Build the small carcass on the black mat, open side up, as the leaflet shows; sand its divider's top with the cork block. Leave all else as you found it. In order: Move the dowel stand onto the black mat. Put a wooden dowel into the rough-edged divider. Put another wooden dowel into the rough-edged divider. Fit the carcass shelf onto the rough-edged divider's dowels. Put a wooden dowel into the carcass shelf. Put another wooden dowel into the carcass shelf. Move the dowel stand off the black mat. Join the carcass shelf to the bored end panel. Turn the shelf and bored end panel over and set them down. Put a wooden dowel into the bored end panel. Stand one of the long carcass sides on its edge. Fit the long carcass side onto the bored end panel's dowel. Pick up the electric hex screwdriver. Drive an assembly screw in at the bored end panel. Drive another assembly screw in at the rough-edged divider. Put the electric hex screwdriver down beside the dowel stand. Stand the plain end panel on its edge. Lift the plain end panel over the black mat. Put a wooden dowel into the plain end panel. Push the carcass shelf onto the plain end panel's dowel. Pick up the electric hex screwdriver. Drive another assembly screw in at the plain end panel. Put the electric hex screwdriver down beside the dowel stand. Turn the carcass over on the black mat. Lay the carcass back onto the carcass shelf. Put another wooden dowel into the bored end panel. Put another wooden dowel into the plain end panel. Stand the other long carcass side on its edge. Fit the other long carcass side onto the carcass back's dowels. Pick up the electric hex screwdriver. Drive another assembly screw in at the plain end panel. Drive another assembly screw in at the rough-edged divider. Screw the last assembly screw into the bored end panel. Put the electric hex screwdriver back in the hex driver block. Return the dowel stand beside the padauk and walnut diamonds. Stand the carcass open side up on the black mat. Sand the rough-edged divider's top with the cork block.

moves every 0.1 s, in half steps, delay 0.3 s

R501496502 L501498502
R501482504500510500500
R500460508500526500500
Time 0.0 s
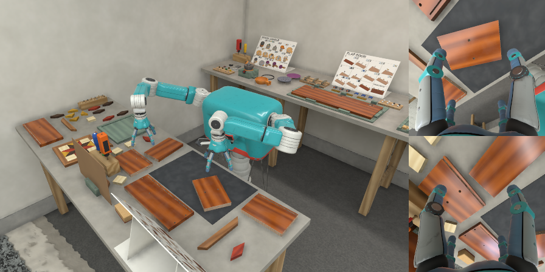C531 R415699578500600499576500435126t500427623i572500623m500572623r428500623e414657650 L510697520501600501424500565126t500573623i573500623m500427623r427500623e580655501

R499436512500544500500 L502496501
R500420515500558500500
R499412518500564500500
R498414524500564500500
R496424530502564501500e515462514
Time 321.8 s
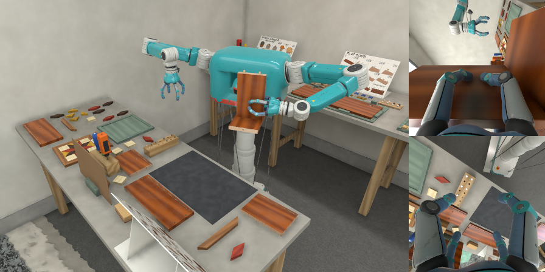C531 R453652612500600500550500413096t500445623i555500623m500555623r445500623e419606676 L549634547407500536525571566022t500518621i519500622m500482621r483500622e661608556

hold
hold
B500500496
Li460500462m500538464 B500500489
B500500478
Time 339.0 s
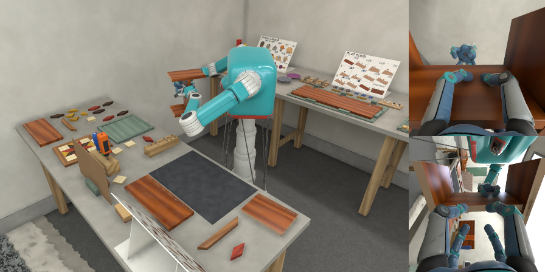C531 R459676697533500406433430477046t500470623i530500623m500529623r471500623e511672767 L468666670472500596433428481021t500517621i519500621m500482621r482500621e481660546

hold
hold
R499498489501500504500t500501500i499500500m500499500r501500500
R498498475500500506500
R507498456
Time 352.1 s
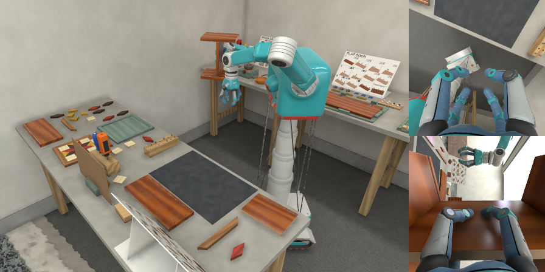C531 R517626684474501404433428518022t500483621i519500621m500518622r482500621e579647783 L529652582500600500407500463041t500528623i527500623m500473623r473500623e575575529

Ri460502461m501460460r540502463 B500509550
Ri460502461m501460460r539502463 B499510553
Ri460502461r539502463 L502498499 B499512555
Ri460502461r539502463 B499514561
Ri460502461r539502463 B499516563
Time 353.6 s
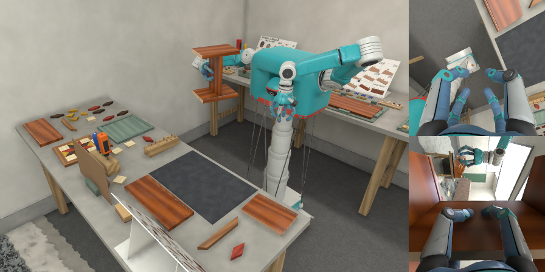C531 R510626608544501410438428469022t500483621i519500621m500518622r482500621e489647721 L587652540500600500455500411041t500528623i527500623m500473623r473500623e660575532

Ri460502461m501460459r539502463 B499544579
Ri460502461m501460459r539502463 B501548578
Ri460502461m501460459r539502463 L502498501 B502550582
Ri460502461m501460459r539502463 B505552585
R504494499i460502461m501460459r539502463 B507555577
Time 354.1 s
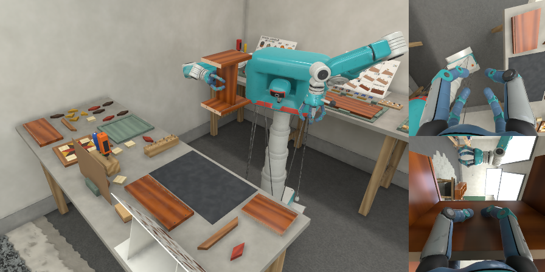C531 R524626579569501428450428452022t500483621i519500621m500518622r482500621e469647681 L617652538500600500484500401041t500528623i527500623m500473623r473500623e689575552

Rt500526482i460502461m501460459r539502463 B507557567
Ri460502461m501460459r539502463 B507559562
Ri460502461m501460459r539502463 B507562557
Ri460502461m501460459r539502463 B507564555
Ri460502461m501460459r539502463 B506566554
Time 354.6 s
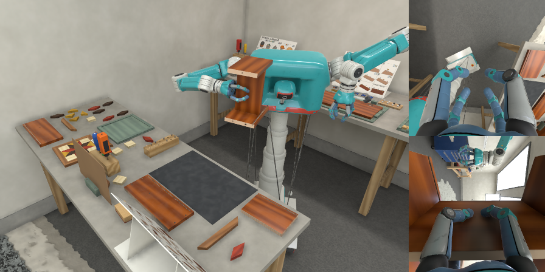C531 R549626550590501456470428437022t500483621i519500621m500518622r482500621e463647626 L651652544500600500519500402041t500528623i527500623m500473623r473500623e713575581

Ri460502461m501460459r539502463 B505568552
R499494504i460502461m501460459r539502463 B505571548
Ri460502461m501460459r539502463 L501498502 B505573544
Ri460502461m501460459r539502463 B504575542
Ri460502461m501460459r539502463 B503577540
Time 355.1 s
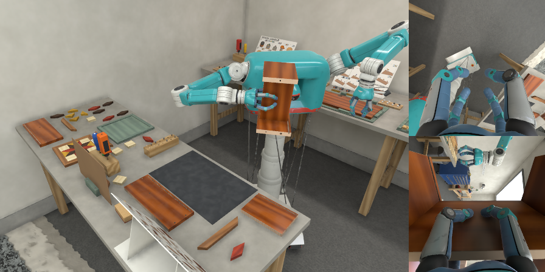C531 R575626533599501483489428432022t500483621i519500621m500518622r482500621e471647582 L675652555500600500546500411041t500528623i527500623m500473623r473500623e724575608

Ri460502461m501460459r539502463 B503579535
Ri460502461m501460459r539502463 L499496502 B503581530
Ri460502461m501460459r539502463 B502583527
Ri460502461m501459459r539502463 B501584524
Ri460502461m501459459r539502463 B501586519
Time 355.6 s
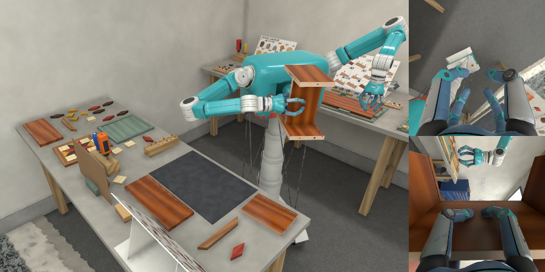C531 R599626523600501506505428431022t500483621i519500621m500518622r482500621e486647549 L692652568500600500565500424041t500528623i527500623m500473623r473500623e728575629

Ri460502461m501459459r539502463 L499498502 B500588513
Ri460502461m501459459r539502463 B500589509
R497494503i460502461m501459459r539502463 B499590505
Ri460502461m501459459r539502463 B498591500
Ri460502461m501459459r539502463 B498592498
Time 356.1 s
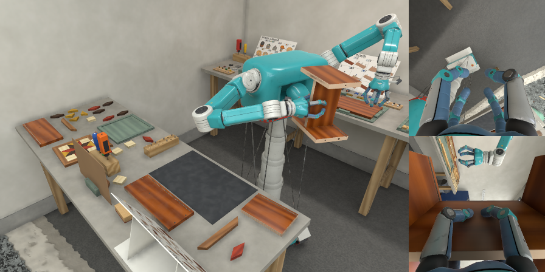C531 R617626520598501521515428432022t500483621i519500621m500518622r482500621e500647528 L702652578500600500576500435041t500528623i527500623m500473623r473500623e727575643

Rt500526483i460502461m501459459r539502463 B497593497
Ri460502461m501459459r539502463 B497594487
Ri460502461m501459459r539502463 B498593493
Ri459502461m501459459r539502464 B504591520
Ri459502461m501459459r539502464 B521591504
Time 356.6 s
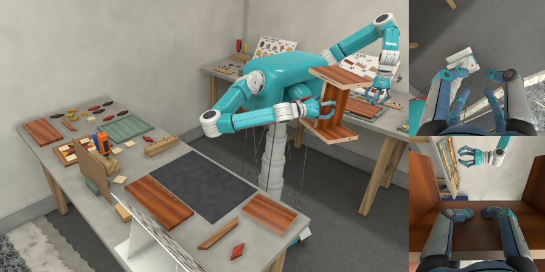C531 R620626518597501523516428433022t500483621i519500621m500518622r482500621e499647529 L704652578500600500577500436041t500528623i527500623m500473623r473500623e728575640

Ri459502461m501459459r539502464 L515506491 B536588480
Ri459502461m501459459r539502464 B545586477
Ri459502461m501459459r539502464 B550585477
Ri459502461m501459459r539502464 B553584477
R504492507i459502461m501459459r539502464 L505498505 B552583477
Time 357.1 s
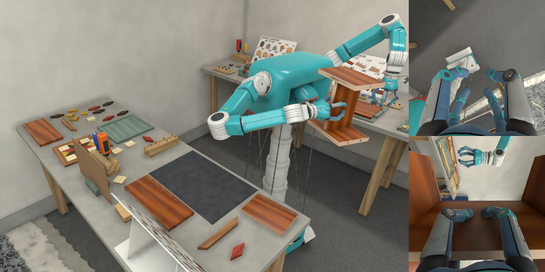C531 R634626508596501528520428434022t500483621i519500621m500518622r482500621e516647508 L714652572500600500580500440041t500528623i527500623m500473623r473500623e737575636

Ri459502461m501459459r539502464 B546583477
Ri459502461m501459459r539502464 B536582477
Ri459502461m501459459r539502464 B523582476
Ri459502461m501459459r539502464 B509582475
Ri459502461m501459459r539502464 B500582469
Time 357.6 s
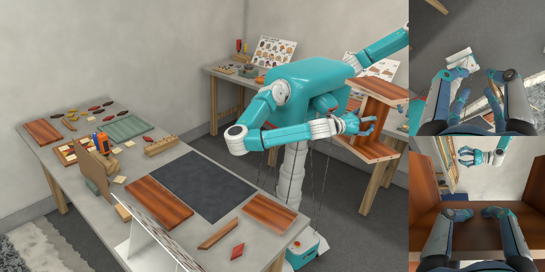C531 R649626483596501528520428433022t500483621i519500621m500518622r482500621e531647484 L730652547500600501580500440041t500528623i527500623m500473623r473500623e751575613

Ri459502461m501459459r539502464 B497582458
R492496500i459502461m501459459r539502464 B494579466
Ri459502461m501459459r539502464 B492576479
Ri459502461m501459459r539502464 B493574469
Ri459502460m501459458r539502463 L499498502 B493573459
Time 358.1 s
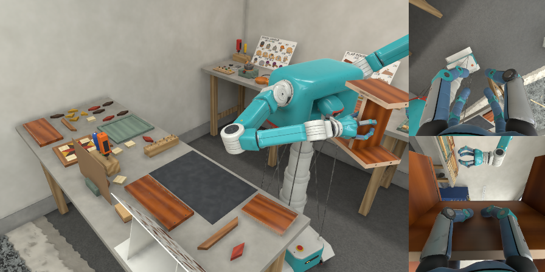C531 R638626480599501516512428432022t500483621i519500621m500518622r482500621e519647498 L726652533500600500572500431041t500528623i527500623m500473623r473500623e755575595

Ri459502460m501459458r539502463 B493570452
R495494503i459502460m501459458r539502463 B493567451
Ri459502460m501459458r539502463 L501498502 B493565452
Ri459502460m501459458r539502463 B493562455
R500494500i459502460m501459458r539502463 B494559461
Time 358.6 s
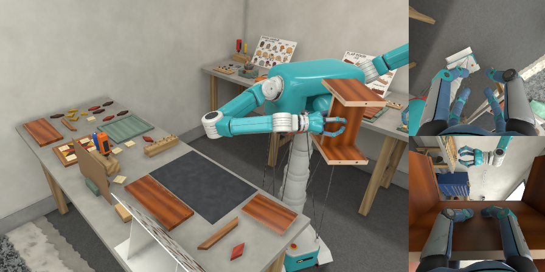C531 R614626486600501494496428431022t500483621i519500621m500518622r482500621e501647532 L711652518500600500555500417041t500528623i527500623m500473623r473500623e753575571

Ri459502460m501459458r539502463 B494557470
Ri459502460m501459458r539502463 B495555481
Ri459502460m501459458r539502463 B497553494
Ri459502460m501459458r539502463 B498552506
R504494499i459502460m501459458r539502463 B499552505
